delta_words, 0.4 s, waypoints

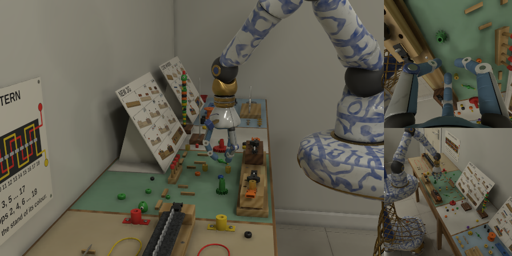R 90 408 1138, 0 100 0, -49 0 87, 30, tips 0 -23 147, 20 12 146, -20 11 146. Base. Camera 503, 0 27 96, 100 1 0

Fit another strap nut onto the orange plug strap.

R left 26 down 9 away 71 ccw 38 open 1t500500500i500500500m500500500
